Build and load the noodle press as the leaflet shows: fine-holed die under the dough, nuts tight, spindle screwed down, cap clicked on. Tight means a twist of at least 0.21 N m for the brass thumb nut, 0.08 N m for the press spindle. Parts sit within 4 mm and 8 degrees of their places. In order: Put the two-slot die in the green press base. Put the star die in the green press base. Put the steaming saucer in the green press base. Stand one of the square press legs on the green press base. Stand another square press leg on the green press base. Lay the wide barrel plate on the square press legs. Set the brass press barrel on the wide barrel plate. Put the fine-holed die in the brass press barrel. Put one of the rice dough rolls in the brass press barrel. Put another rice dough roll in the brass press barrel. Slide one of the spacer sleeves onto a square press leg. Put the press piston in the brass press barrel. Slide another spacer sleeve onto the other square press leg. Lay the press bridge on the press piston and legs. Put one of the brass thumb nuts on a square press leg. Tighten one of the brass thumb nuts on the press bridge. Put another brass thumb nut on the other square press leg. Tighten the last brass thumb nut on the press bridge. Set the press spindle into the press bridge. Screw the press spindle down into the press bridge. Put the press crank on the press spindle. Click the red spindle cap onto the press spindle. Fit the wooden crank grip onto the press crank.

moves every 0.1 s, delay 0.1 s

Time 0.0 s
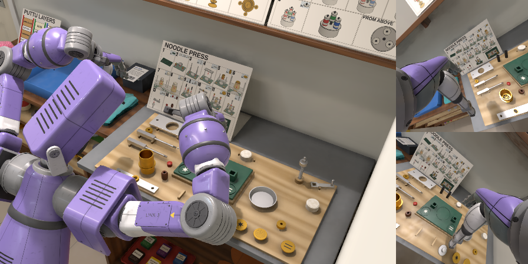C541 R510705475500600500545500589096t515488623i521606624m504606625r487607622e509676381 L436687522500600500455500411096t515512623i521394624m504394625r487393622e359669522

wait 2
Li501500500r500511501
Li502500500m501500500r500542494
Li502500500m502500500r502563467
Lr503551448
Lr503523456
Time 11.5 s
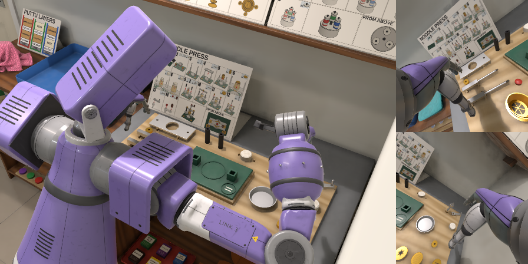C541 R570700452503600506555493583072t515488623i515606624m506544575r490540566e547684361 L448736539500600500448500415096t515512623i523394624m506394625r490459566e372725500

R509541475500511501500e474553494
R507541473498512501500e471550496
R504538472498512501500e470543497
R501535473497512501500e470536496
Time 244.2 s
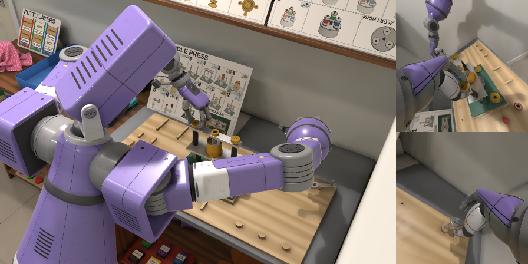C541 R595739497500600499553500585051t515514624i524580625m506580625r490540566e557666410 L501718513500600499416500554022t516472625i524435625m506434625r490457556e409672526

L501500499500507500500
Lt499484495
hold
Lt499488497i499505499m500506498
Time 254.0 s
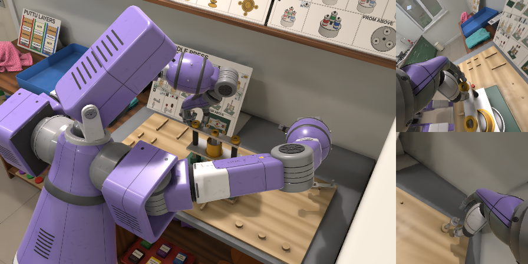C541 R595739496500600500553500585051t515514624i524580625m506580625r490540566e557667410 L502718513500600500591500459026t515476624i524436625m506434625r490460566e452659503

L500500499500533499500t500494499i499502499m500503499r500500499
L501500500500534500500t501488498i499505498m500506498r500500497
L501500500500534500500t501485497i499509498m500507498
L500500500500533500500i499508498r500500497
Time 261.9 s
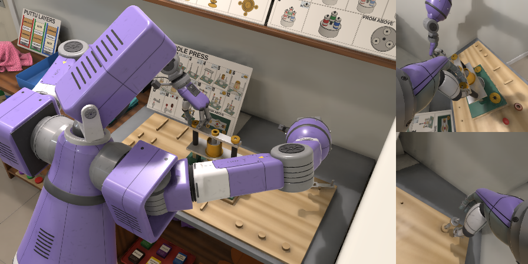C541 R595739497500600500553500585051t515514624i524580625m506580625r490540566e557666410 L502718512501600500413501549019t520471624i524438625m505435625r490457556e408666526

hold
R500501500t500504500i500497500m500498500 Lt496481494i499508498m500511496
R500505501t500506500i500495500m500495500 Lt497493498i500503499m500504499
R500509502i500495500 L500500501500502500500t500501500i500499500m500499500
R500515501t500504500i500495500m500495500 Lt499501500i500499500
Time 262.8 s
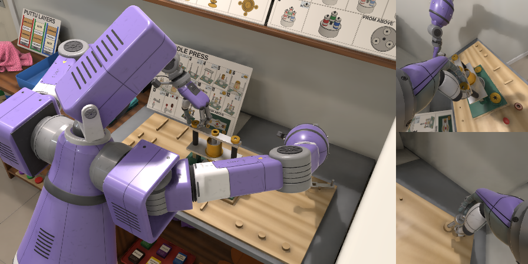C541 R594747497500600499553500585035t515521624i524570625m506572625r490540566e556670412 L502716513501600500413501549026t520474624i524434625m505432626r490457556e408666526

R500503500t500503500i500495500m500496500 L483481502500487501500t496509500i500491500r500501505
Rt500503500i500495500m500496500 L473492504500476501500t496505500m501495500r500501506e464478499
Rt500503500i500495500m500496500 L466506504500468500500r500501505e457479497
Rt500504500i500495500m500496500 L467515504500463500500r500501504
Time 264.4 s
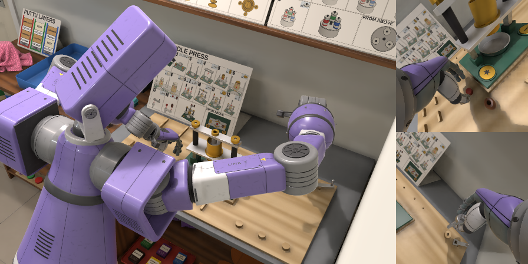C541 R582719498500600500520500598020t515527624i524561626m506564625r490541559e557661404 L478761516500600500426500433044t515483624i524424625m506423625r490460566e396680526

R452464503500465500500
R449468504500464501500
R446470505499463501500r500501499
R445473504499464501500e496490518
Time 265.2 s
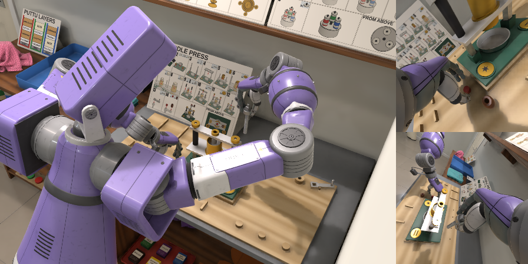C541 R539694501500600500430500571020t515527624i525561626m507564625r490542556e555656412 L478764516500600500426500433044t515483624i524424625m506423625r490460566e396682526

R447491504499479501500t503514496r500501500e492492522
R461499502500487501500 L500500500
R475506501500492501500
R488506501
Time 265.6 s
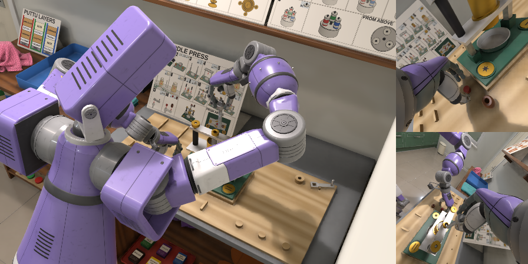C541 R520692503500600500414500551020t516527624i525561626m507564625r490543556e552653421 L478764516500600500426500433044t515483624i524424625m506423625r490460566e397682526

hold
R500500500500500500500
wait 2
R499500500
R498501501500499499500
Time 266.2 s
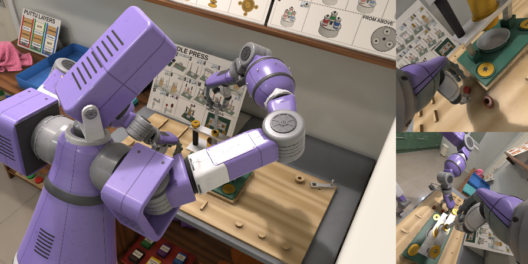C541 R518693503500600500413500549020t516527624i525561626m507564625r490543556e552654422 L478764516500600500426500433044t515483624i524424625m506423625r490460566e397682526

R499503501
R500504500
R500504500
R500504500
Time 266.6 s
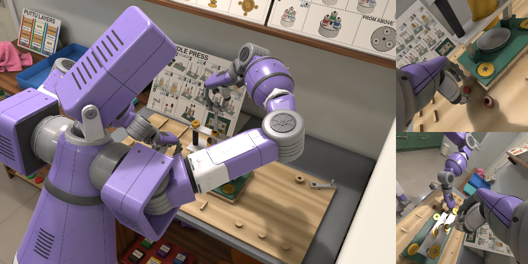C541 R518694503501600500412501548020t516527624i525561626m507564625r490543556e552654423 L478764516500600500426500433044t515483624i524424625m506423625r490460566e397682526

R500504500
R500504500
R500503500
R500502500
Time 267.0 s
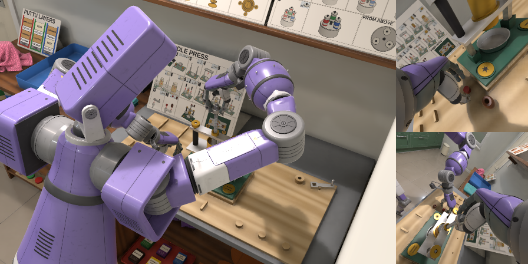C541 R518696503501600500412501548020t516527624i525561626m507564625r490543556e552655423 L478764516500600500426500433044t515483624i524424625m506423625r490460566e397682526

hold
hold
hold
R500499500500509500500t501515496i498492497m499493497
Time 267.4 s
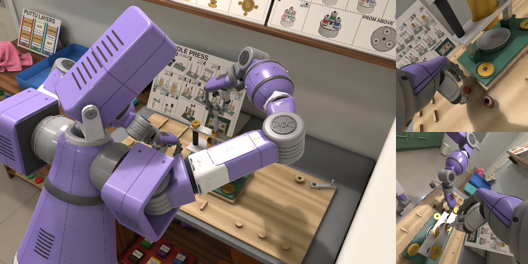C541 R518697503501600500412501548020t516527624i525561626m507564625r490543556e552655423 L478764516500600500426500433044t515483624i524424625m506423625r490460566e397682526

R500500500500519500500
R501500500500533500500e504487476
R501500500500543500500e501477473 Le500499500
R501500499501548500500
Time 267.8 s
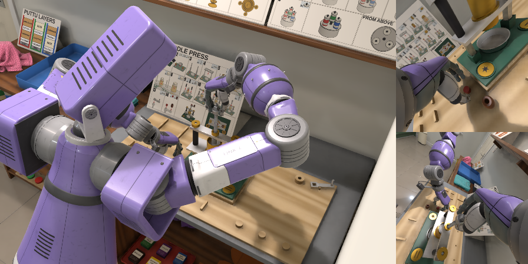C541 R518697503501600499434501575020t515527624i524561625m506564625r490543556e553653418 L478763516500600500426500433044t515483624i524424625m506423625r490460566e397682526

R500500499501546500500e494472484
R501500500501544500500
R501500500500545500500e491480504
R501500500500546500500
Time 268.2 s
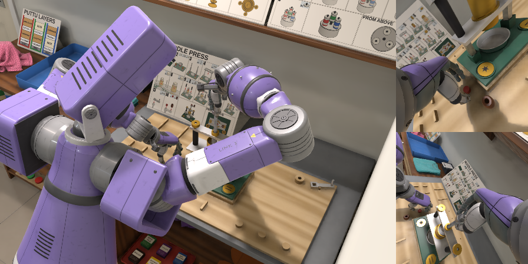C541 R518697503500600500493500600020t516528624i524562625m506564625r490543556e551642411 L478764516500600500426500433044t515483624i524424625m506423625r490460566e397682526

R501500500500549500500
R501500500500554500500
R501500500500559500500
R500500500500560499500e467479546
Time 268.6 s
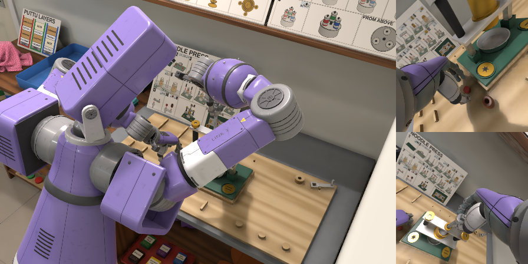C541 R518697503500600500561500579020t516528624i525562625m506564625r490543556e545635419 L478763516500600500426500433044t515483624i524424625m506423625r490460566e397682526

R500500500500560499500
R501500500500560499500e464491544
R501500499500555500500
R500500499500543499500
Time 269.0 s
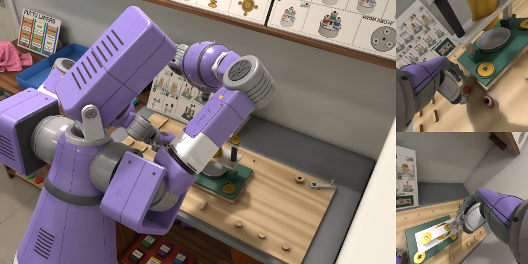C541 R518697503500600500600500506020t516528624i524562625m506564625r490543556e532629438 L478764516500600500426500433044t515483624i524424625m506423625r490460566e397682526

R500500499500530499500
R500500500500514500500
hold
hold
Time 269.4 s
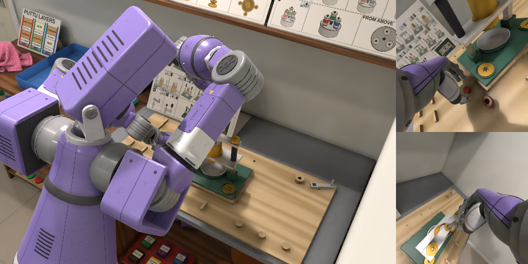C541 R518698503500600500595500470020t515528624i524562625m506564625r490543556e526630446 L478764516500600500426500433044t515483624i524424625m506423625r490460566e397682526

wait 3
R499500500
hold
hold
R499500500500501500500t500508498i499495498m500495498
R499500500500500500500t500501500i500499500m500499500e498497500
R500500500500492500500t500499500i500501500m500501500e502496495
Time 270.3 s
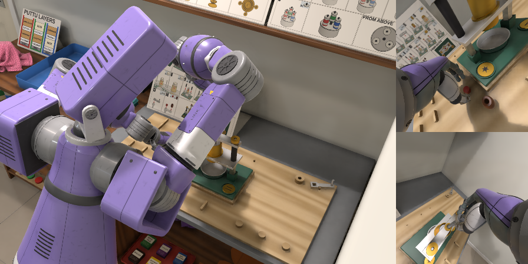C541 R518698503500600500595500470020t515528624i525562625m506564625r490543556e526630446 L478764516500600500426500433044t515483624i524424625m506423625r490460566e397682526

R500500500500480500500t500498500i500501500m500501500
R500501500500463500500t500498500i500502500m500502500
R500500500500450500500t500498500i500502500m500502500e525497467
R500499500500443500500i500502500m500503500
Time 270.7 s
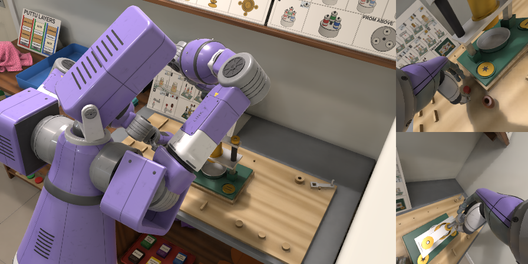C541 R518698504500600500600500507025t516525624i525565626m506566626r490543556e529629442 L478764516500600500426500433044t515483624i524424625m506423625r490460566e397682526

R499499499500441500500i500503500r500499501e534508455
R499499500500442500500i499504500r500498505
R500500500500441501500r500499505e532522455
R501501499500445501500r500499505
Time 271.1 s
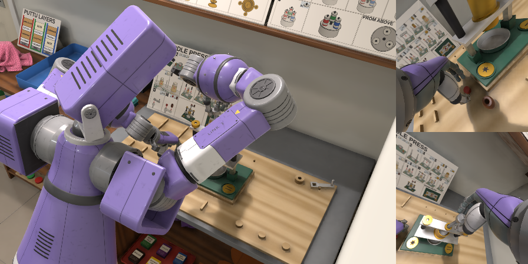C541 R517698503501600499561500579029t515524624i524568626m506569625r490542559e542632425 L478763516500600500426500433044t515483624i524424625m506423625r490460566e397682526

R501500499501448501500m501500500r500499505
R501500500501451501500t500501500r500499504
R501500501500453501500r500499503
R501500501500455501500e510530501
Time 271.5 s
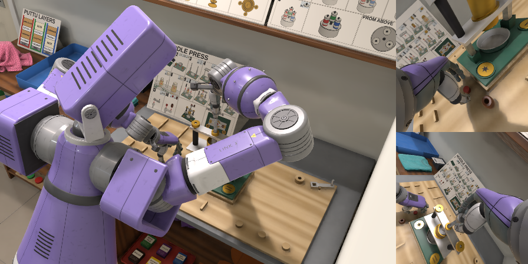C541 R517698503501600500492500600030t516524624i524569626m507569625r490541565e551643412 L478764516500600500426500433044t515483624i524424625m506423625r490460566e397682526

R501500501500452500500e509542512 Le500501500
R501501500500451500500
R500501500500456501500
R499500500500464501500
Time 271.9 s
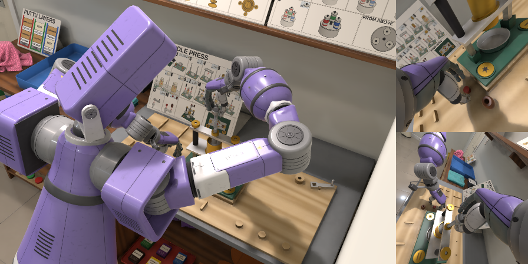C541 R518698503501600500431500572029t516525624i524569626m507569625r490540566e554656415 L478763516500600500426500433044t515483624i524424625m506423625r490460566e397682526

R499500500500479500500
R500500500500491500500
Rt499500500
hold
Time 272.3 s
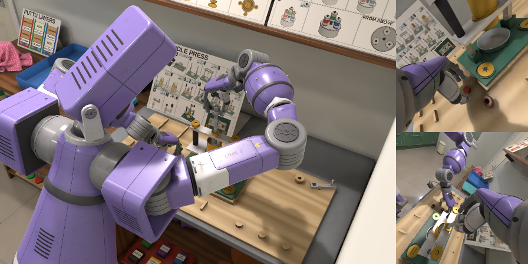C541 R518697503500600501414500552029t516525624i524569626m507569625r490540566e553660422 L478764516500600500426500433044t515483624i524424625m506423625r490460566e397682526

Rt499501500i500497500m500498500
Rt500505500i500494500m500495500
Ri500494500m500495500
Rt500499500i500493500m500494500
R500500500500501500500t500499500i500493500m500499500
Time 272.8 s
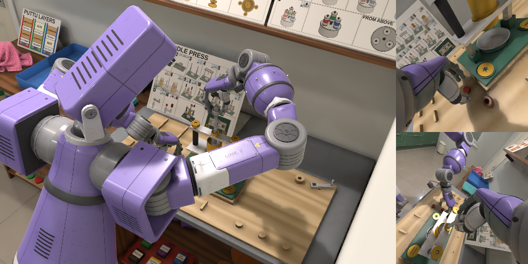C541 R518698503500600500415500552023t515526625i524564626m507565626r490540566e553660422 L478764516500600500426500433044t515483624i524424625m506423625r490460566e397682526

R500500500500507500500t500504499i500498499m500498499
R501501499500516500500t501512497i499497498m499497498r500500499
R501501499500530500500t501516497i499496498m499495498r500500497
R501500500500542500500t502513497
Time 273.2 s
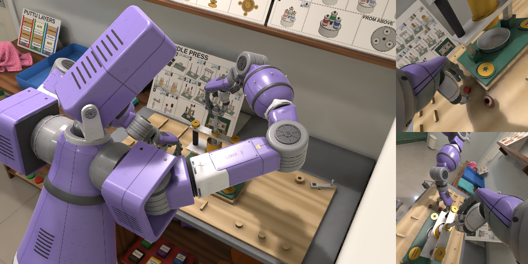C541 R518698503500600500424500565022t515527624i524562625m506564625r490540565e554659420 L478764516500600500426500433044t515483624i524424625m506423625r490460566e397682526

R500500500500548500500i499494498m500493497r500500497e501481480
R500500500500549500500t502513497i498492498m500492497r500500497
R500500500500549500500t502515496i498491497m500491497
R500500500500550500500r500500497
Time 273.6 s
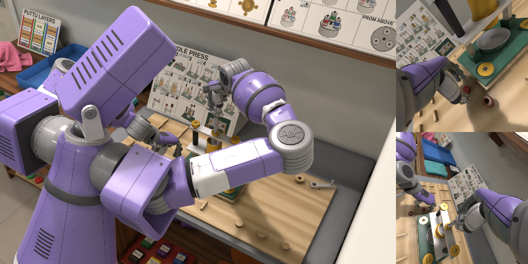C541 R518698503501600499481501598021t515528624i524563626m506564625r490540561e554653412 L478764516500600500426500433044t515483624i524424625m506423625r490460566e397682526

R500500500500552500500r500501497e489478519
R500500501501555500500
R500500501501557500500
R500500500500558500500r500501498e473479545
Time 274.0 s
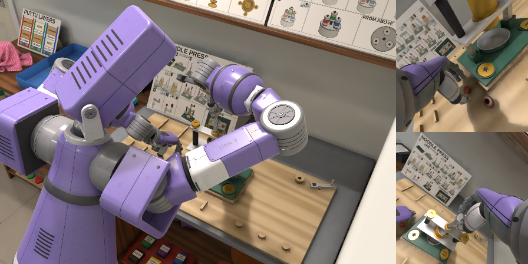C541 R518698503500600500553500585020t515528624i524562625m506564626r490541558e550645419 L478763516500600500426500433044t515483624i524424625m506423625r490460566e397682526

R500500500499559500500
R500500500499558499500e468486544
R500501500499557499500r500501499e462480539
R500500499499547499500e464479529
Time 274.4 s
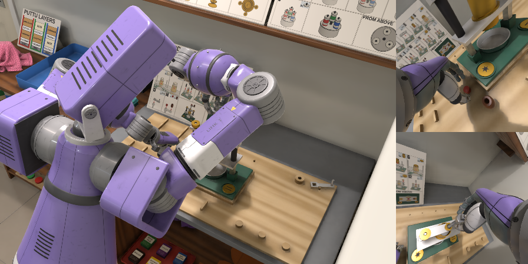C541 R518698503500600500598500518020t515528624i524562625m506564625r490542556e539638437 L478763516500600500426500433044t515483624i524424625m506423625r490460566e397682526

R499500499500535500500e472485520
R500500500500520500500
R500500500
hold
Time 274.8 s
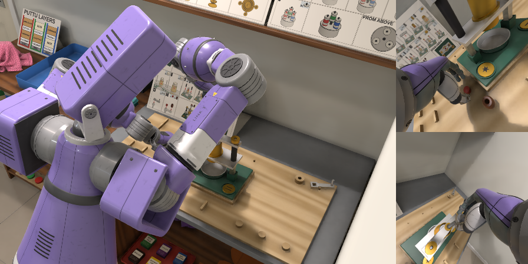C541 R518698503500600500597500474020t515527624i524562625m506564626r490543556e528632446 L478763516500600500426500433044t515483624i524424625m506423625r490460566e397682526

hold
Rt501513496i499493498m500494497
R500500500500498500500t500505499i499498499m500497499
R500500500500491500500t500499500i500501500m500501500
R500500500500481500500t500499500i500501500m500501500
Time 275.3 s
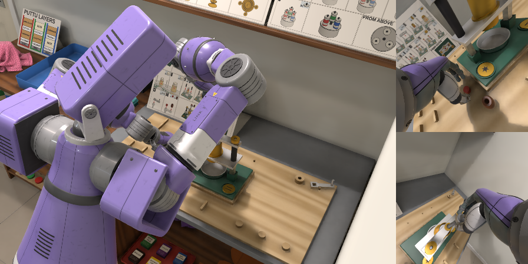C541 R518698503500600500597500477022t515527624i524563625m506564625r490543556e528632446 L478764516500600500426500433044t515483624i524424625m506423625r490460566e397682526

R500500500500465500500t500498500i500501500m500502500e516496478
R500500500500451500500t500498500i500502500m500502500
R499500499500445500500t500497500i500503500m500503500e530503460
R499499499500444501500i500503500m500503500r500500501
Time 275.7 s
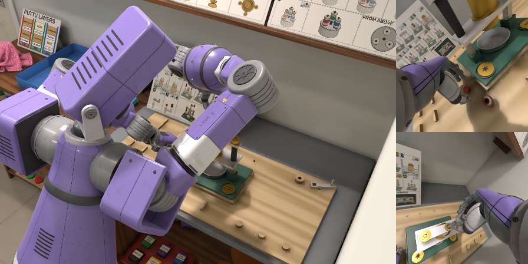C541 R518698503501600500595500531026t515525624i524565626m506567626r490543556e534631438 L478764516500600500426500433044t515483624i524424625m506423625r490460566e397682526

R500500500500442501500t499500500i500503500r500498505e533518454
R500501500500443501500t500501500r500497506
R500500500501446500500r500498506e523522462
R500500499501448501500t500501500r500500505
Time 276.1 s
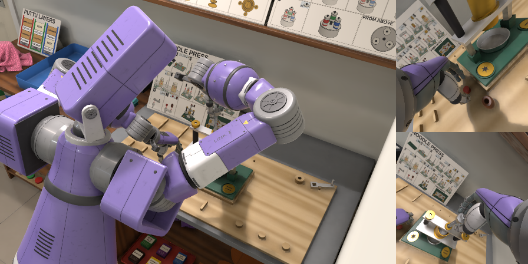C541 R517698503501600499542501591030t515524624i524569626m506569626r490540561e547637420 L478764516500600500426500433044t515483624i524424625m506423625r490460566e397682526

R501499500500452501500r500500504
R501500501500453501500
R501500501500453501500e510533503
R501501500500451501500r500500501e508544514
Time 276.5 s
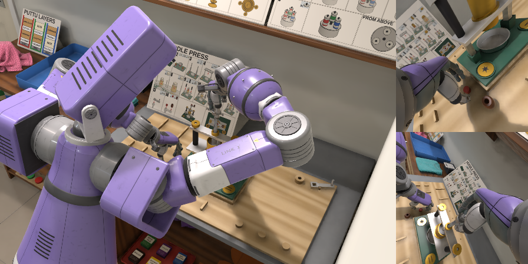C541 R518698503501600500473501596029t515524624i524569626m506569626r490540565e553646411 L478763516500600500426500433044t515483624i524424625m506423625r490460566e397682526

R501501500500451501500
R500499500500457501500
R499502500500467501500
R499500500500482500500
